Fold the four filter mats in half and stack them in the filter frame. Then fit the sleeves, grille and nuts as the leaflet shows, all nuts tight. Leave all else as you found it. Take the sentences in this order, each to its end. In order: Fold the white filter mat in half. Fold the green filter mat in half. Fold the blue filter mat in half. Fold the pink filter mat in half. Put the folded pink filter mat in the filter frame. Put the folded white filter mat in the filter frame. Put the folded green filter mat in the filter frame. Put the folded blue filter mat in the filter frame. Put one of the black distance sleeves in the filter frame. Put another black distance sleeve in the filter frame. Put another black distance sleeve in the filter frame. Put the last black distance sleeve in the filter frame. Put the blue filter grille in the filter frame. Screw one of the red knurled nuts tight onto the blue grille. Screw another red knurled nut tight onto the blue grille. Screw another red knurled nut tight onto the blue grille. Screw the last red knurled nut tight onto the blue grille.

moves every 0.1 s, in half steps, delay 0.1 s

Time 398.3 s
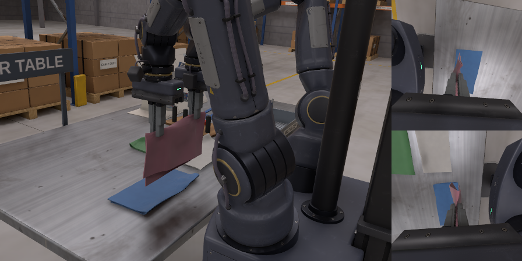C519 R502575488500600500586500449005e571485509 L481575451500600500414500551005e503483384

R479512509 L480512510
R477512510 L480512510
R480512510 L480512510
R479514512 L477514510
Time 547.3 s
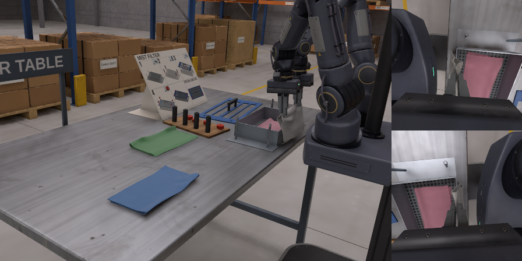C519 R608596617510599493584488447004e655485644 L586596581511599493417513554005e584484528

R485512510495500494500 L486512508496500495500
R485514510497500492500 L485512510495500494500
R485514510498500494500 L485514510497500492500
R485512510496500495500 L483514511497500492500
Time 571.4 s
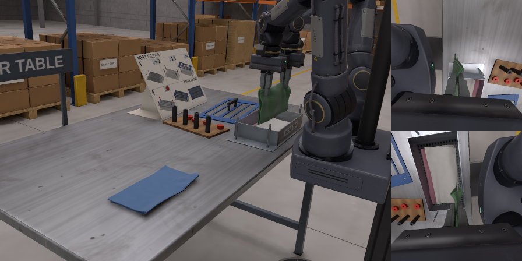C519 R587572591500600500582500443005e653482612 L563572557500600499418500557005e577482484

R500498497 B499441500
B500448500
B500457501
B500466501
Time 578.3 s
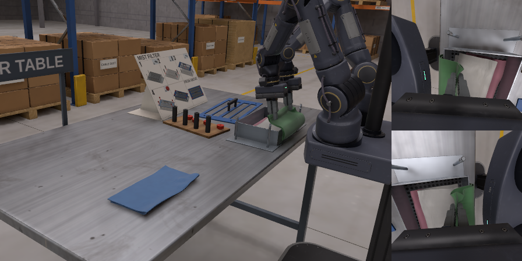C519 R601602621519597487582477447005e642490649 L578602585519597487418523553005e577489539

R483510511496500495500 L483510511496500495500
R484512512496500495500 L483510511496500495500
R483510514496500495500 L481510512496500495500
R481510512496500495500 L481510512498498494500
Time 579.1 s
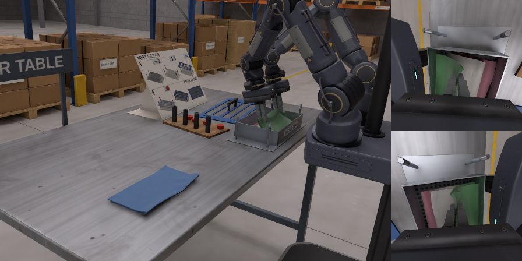C519 R593607626526595483580468449005e632497653 L570607590527595483420532551005e568495547

R486512508498500497500 L486510508498500497500
R488512507498500497500 L488512507498500497500
R488512507498500497500 L489512509498500497500
R491510507498500497500 L489510506
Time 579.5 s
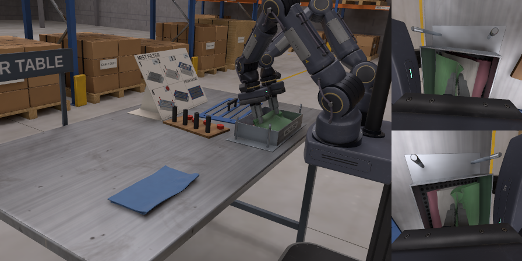C519 R590610628529594481579466449005e628501655 L567610592529594481421534551005e565499550

R492510506 L491510505499500498500
R491508505499500498500 L491510505499500498500
R491508505499500498500 L492510506499500498500
R494510505 L494508505499500498500
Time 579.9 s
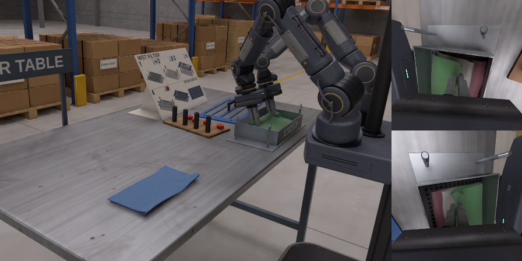C519 R588612630530593480578464450005e625503656 L565612594530593480421536550005e563501553

R495508504499500498500 L495506504499500498500
L498504501
hold
hold
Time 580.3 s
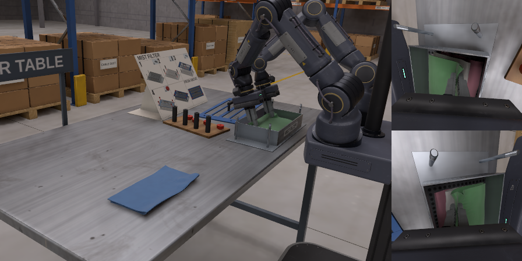C519 R586614631531593479578463450005e623505656 L563614595531593479422537550005e561503554

hold
R502500499502500499510 L502498499502500499510
R502500499502498499515 L502498499502500499515
R502498499501498502500 L502498499501500502500
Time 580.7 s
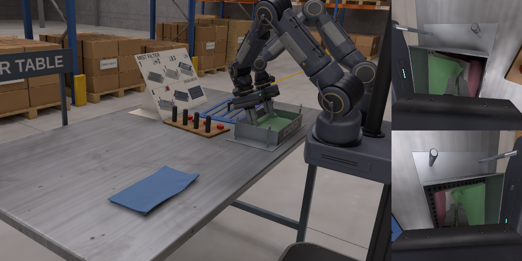C519 R586614630532593480578463450005e623505656 L563614595531593480422537550005e561503554

R500498500504500505521 L501498502502500503521
R500498500505500506500 L501498502505500506500
R498498501506500511500 L500498500506500511500
R497498502508500514500 L498498501508500514500
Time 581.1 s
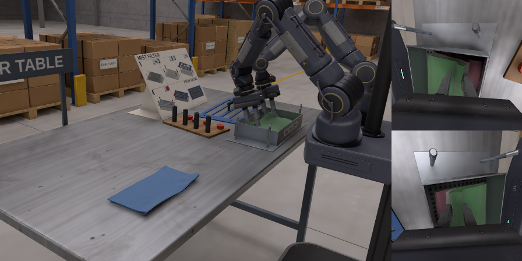C519 R586614631529594483580467449026e624504655 L563614595528594482421533551026e562502553

R495500504511500517500 L495498504511500517500
R494500505513500520500 L492500503513500520500
R492500506514500524500 L491500505516498523500
R491500505514500524500 L492500506516500523500
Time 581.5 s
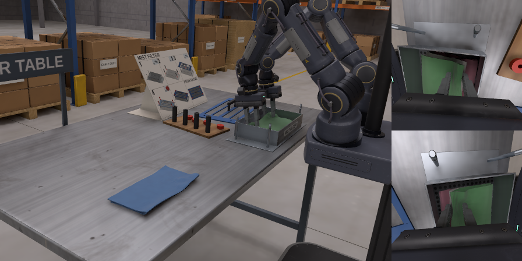C519 R585614632516598490583481447026e627500653 L562614596516598490417519553026e565498551

R491500505515500522500 L491498507513500523500
R489498506515500522500 L489500509513500523500
R489498509515500522500 L488500507515500522500
R491498507512500519500 L491498505512500519500
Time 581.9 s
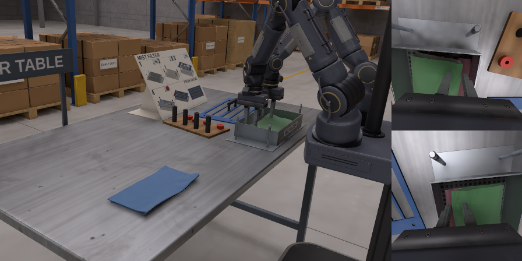C519 R582614633500600501584501446026e630496648 L559614597500600500416500554026e571494550

R494498505508500514500 L492496503508500514500
R497492502 L497492502
R500486500 L498486501
R502480499498500497500 L500480500498500497500
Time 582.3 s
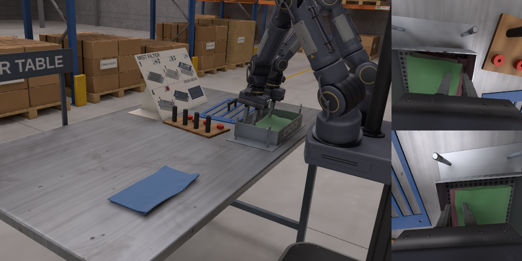C519 R581613634492600506584510447026e632493644 L558613598492600505416490554026e575492550

R502474499496500495503 L503474498496500495503
R504468499495500491500 L506468498497500492500
R506464495495500491504 L508466497495500491504
R508464494494500492500 L508464497494500492500
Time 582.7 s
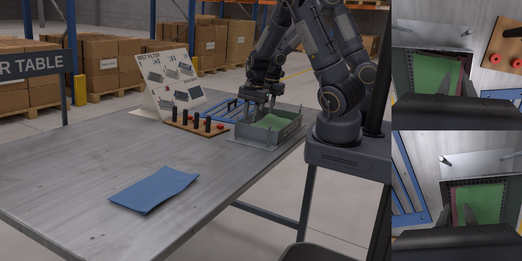C519 R581607634496600503584505446030e635492646 L558607598496600503416495554026e575491546

R508462494495500494503 L508462494495500494503
R511462494 L511462494
R514462492 L513462490499500498503
R522460485 L522460485
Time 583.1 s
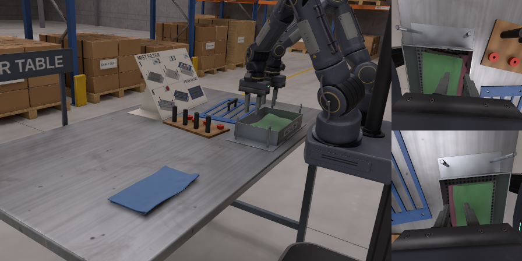C519 R583600633500600500584500446033e640490647 L560600597500600500416500554035e577489542

R528460483500500500505 L528460483499500498503
R532460480 L532458480
R534462478 L534460478500500500500
R522476485 L524476486
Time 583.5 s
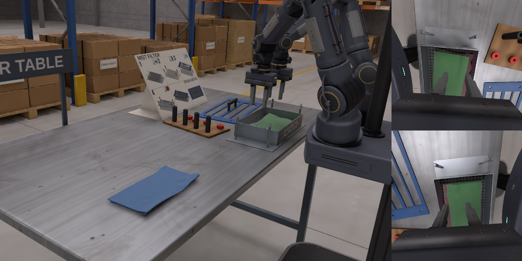C519 R588591629500600500584500446038e648487646 L565591593500600500416500554038e582486534

R511488494
hold
R500500500
hold
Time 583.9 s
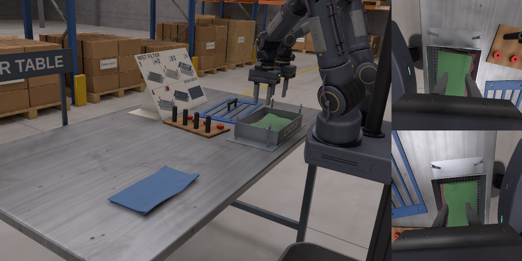C519 R590589628500600500584500446038e652485645 L567589592500600500416500554038e584485531

hold
L502498499 B500502500
B500506500
B500513500
B500521500
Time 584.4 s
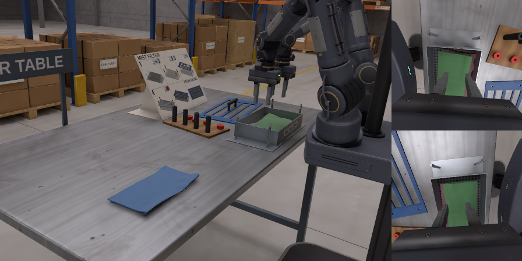C519 R590589628500600500584500446038e651485644 L567589592500600500416500554038e584485530

B499528500
B499535500
B499541500
B500547500
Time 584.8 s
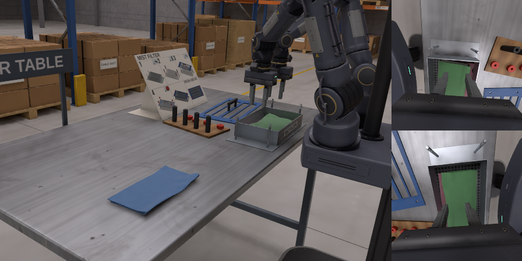C519 R584589618500600500584500446038e646485635 L561589582500600500416500554038e578485521

B500552500
B499558500
B499562500
B499566500
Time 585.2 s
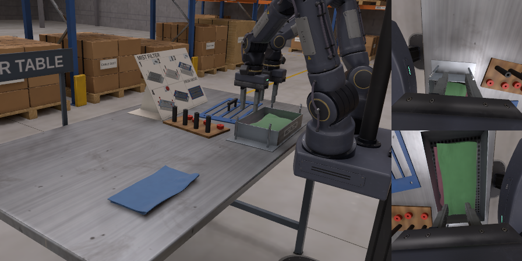C519 R572589600500600500584500446038e634485617 L550589564500600500416500554038e567485503

B499569500
B498572501
B499574501
B499576500
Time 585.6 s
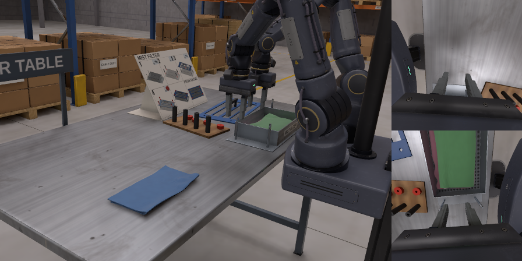C519 R558589575500600500584500446038e619485592 L535589540500600500416500554038e552485479

B499575500
B499575500
B499574500
B499573500
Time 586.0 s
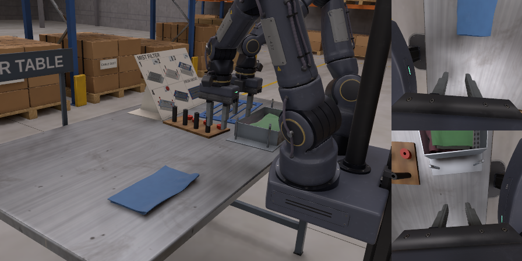C519 R541589548500600500584500446038e603485565 L518589513500600500416500554038e536485452

B499571500
B499569500
B499565500
B499560501
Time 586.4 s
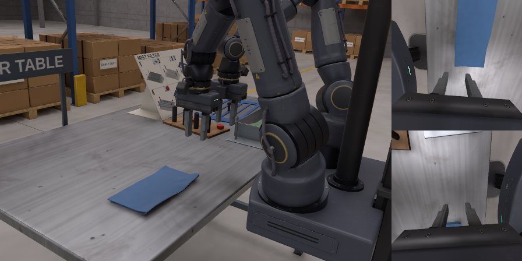C519 R525589523500600500584500446038e587485540 L502589487500600500416500554038e520485426

B499555500
B499550500
B499544500
B499538500
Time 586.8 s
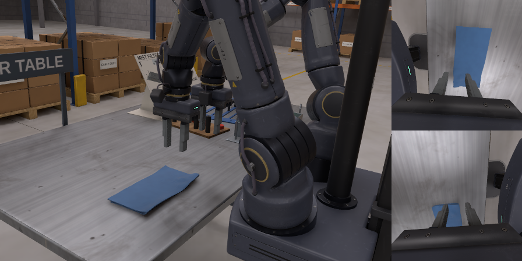C519 R513589503500600500584500446038e575485520 L490589467500600500416500554038e508485406

B500531500
B500524500
B500517500
B500510500
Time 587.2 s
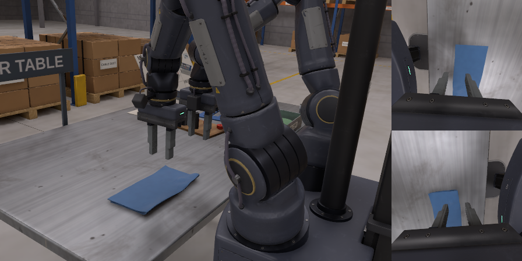C519 R506589491500600500584500446038e568485508 L483589455500600500416500554038e501485394

hold
hold
hold
hold
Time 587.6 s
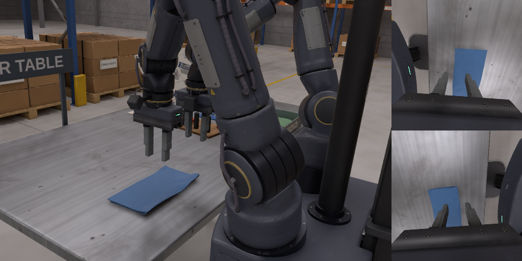C519 R504589489500600500584500446038e566485506 L482589453500600500416500554038e499485392

hold
R499512496501498502500 L501512494501498502500
R495524494 L498524491502498503500
R491536489502498503500 L494536487502498503500
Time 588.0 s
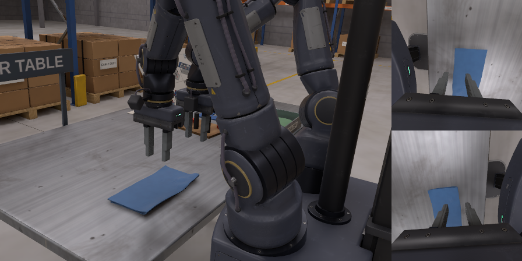C519 R504590489499600500585501447038e566486506 L482590453500600500415500553038e499485392

R490540487502496506500 L495540484502496506500
R492544486502496506500 L496544482502496506500
R490544487502496506500 L498544484504496505500
R490538487504496505500 L494538487504496505500
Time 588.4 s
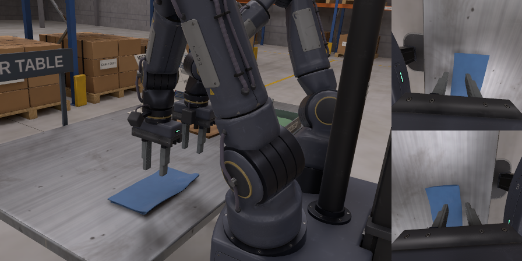C519 R502599487497600502586504449038e559487505 L480599450497600502414496551038e497485395

R493530491 L496530488
R498516494501498502500 L499518493
hold
hold
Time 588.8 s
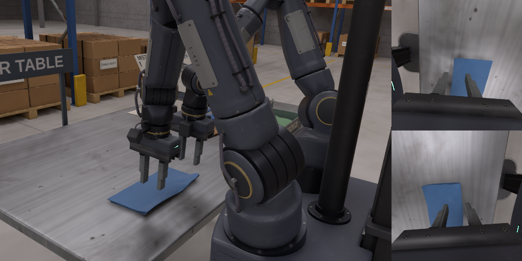C519 R500605485495600503587506451038e553489504 L479605448495600503413494550038e495487397

hold
R504510502501502504500 L502510503501500504500
R507524505502504506500 L505522506503502508500
R509534505505504506500 L508532507503502508500
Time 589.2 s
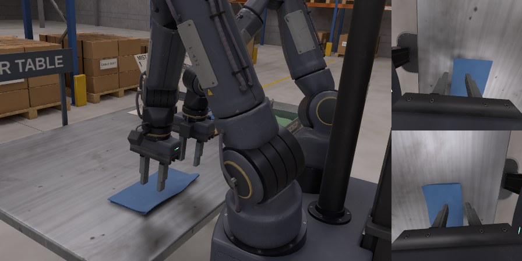C519 R501607485493600504586508450038e553489503 L479607448493600504414492550038e495487398

R508538504505502506500 L505538506505502506500
R507542502 L504542505
R504542502500502503500 L502540503
R503536500 L502534499
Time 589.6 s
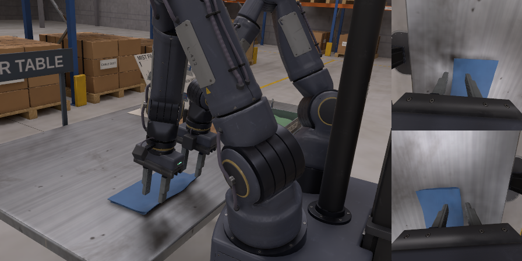C519 R502615486490599506585512449038e547491500 L480615450489599506415488551038e494488407

R502528499 L503528498
R502516499 L503516498
R502506499
L502500499
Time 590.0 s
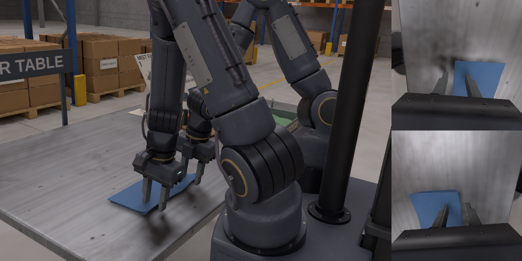C519 R502620486489599506585512448038e542493498 L480620449489599507415488551038e492491413

hold
hold
R500502500502498499500 L500502500
R500504500500498497496 L498508501497500500496
R500506500 L498510501
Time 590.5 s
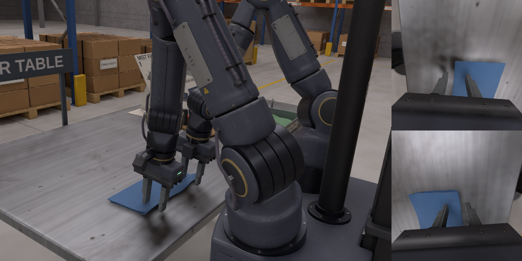C519 R502621486489599506585512449038e541493498 L480621449489599507415488551038e492491414

R500506500500500500500 L498506501501500502500
R500504500501500502500 L500502500
R502500499501500502496 L502500499500500500496
R500500500 L500500500
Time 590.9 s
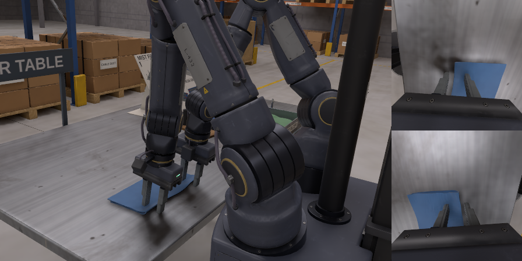C519 R501622486490599506585512449034e540494498 L479622450489599506415487551034e492492416

R500500503500500500497 L498500501500500500496
R500500503498500497500 L498500501499500498500
R500498500496500495496 L500500500496500495500
R498498501495500491500 L498500501494500489500
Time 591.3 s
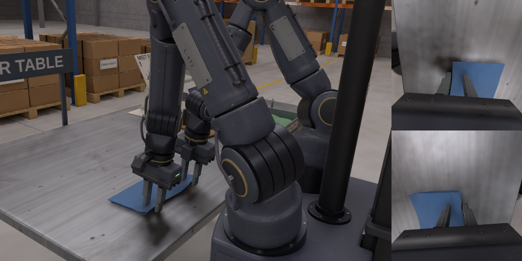C519 R501622486490599506585512449027e540494498 L479622450489599506415488551027e491492415

R498498501492500486497 L498500501492500486492
R497498502489500483500 L497498502489500483500
R498498501490500480497 L498498501488500481497
R498498501490500480500 L498498501490500480491
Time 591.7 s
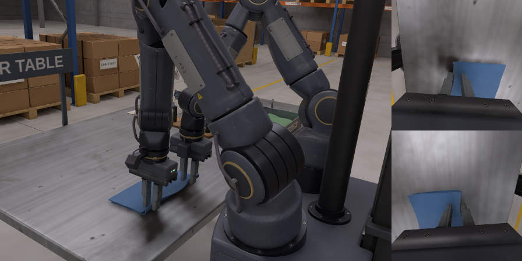C519 R500621487499600501586501449020e540497506 L478621450498600500414498551018e485495412

R498498501489500483496 L500498500491500482497
R498498501492500486500 L500498500493500485505
R500498500494500489496 L500498503494500489500
R500500500498500497500 L498500501
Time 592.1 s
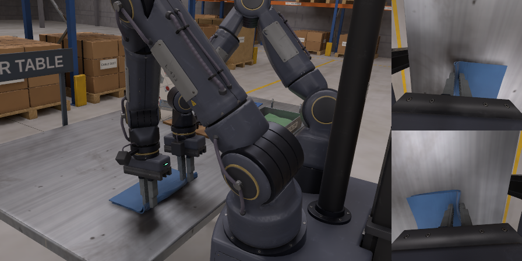C519 R500621487511599494585487449014e538502512 L478621451510599494415512551010e479499410

R498500501500500503497 L498502501501500502495
R497502502503500508500 L498502501503500508500
R497502502507500509497 L498502501506500511500
R498502501508500514500 L498504501507502512500
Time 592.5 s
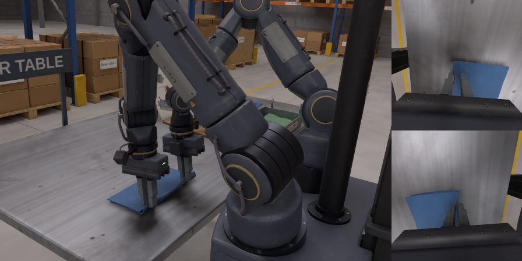C519 R499621488511599494585487449007e538502512 L477621451510599493415512551015e479499410

R500502500508500514500 L498502501507500512500
R500502500506500511500 L500502500507500512500
R498500501505500509500 L500502500507500509500
L500500500
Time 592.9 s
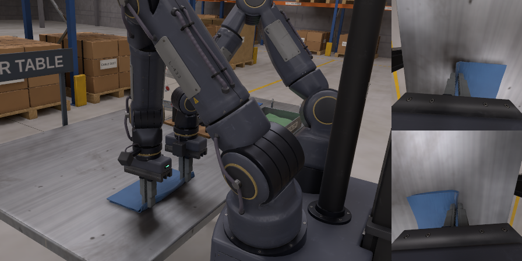C519 R498621488502600499586497449005e539499508 L477621452502600498414502551007e482497411

hold
hold
hold
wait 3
R500492500 L500492500498500501500
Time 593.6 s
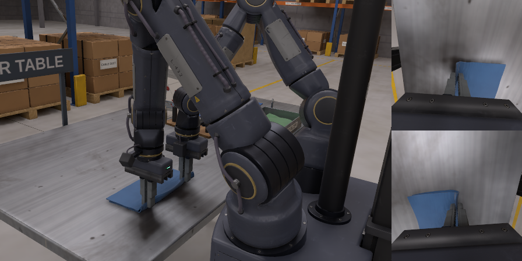C519 R498621488500600500586500449005e539498508 L476621452500600500414500551006e483496411

R498484501 L498484501
R497476502 L497476502
R495474504 L495474504
R494470505 L494470505
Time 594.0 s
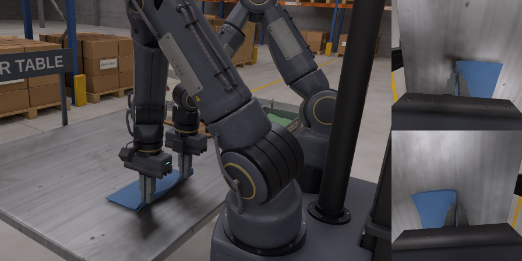C519 R498618488500600500586500449005e541497508 L476618452500600500414500551006e484495409

R492468506 L492468506
R489466506 L491466505
R488464507 L489464506
R488462507 L486462508
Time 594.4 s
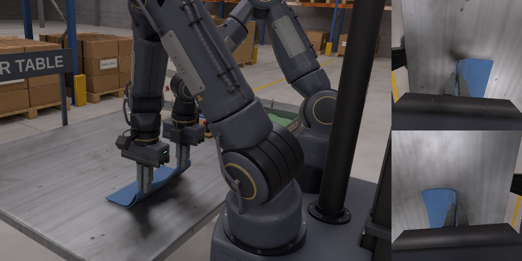C519 R495611490500600500586500449005e545495509 L474611453500600500414500551006e486493405

R486462508 L486462508
R485462510501500502500 L485462510
R485460510 L485460510
R483458511 L483458511
